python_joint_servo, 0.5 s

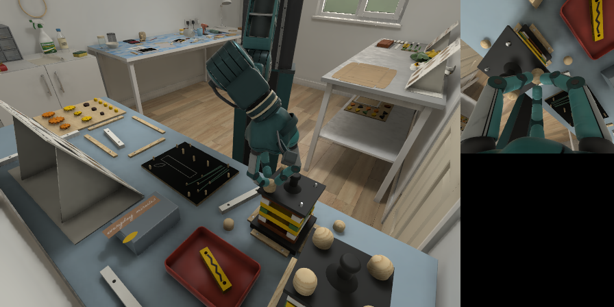R joints 2 24 89 48 -104 113, 504 82 164, -4 11 -99, -13 -99 -10, 16, tips 0 -17 152, 12 7 149, -16 9 153. Torso joints 798. Base. Camera 900 75 501, -80 -16 -58, -23 97 3
arm.servo_j([0.029, 0.418, 1.562, 0.835, -1.821, 1.975])
arm.gripper.move(0.016)
arm.move_thumb(0.000, -0.017, 0.152)
arm.move_index(0.012, 0.007, 0.149)
arm.move_middle(-0.016, 0.009, 0.153)
torso.move(0.798)
base.move(0.000, 0.000, 0.000)

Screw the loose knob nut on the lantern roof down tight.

arm.servo_j([0.022, 0.393, 1.559, 0.800, -1.734, 2.042])
arm.gripper.move(0.015)
arm.move_thumb(0.000, -0.016, 0.153)
arm.move_index(0.014, 0.008, 0.152)
arm.move_middle(-0.013, 0.008, 0.152)
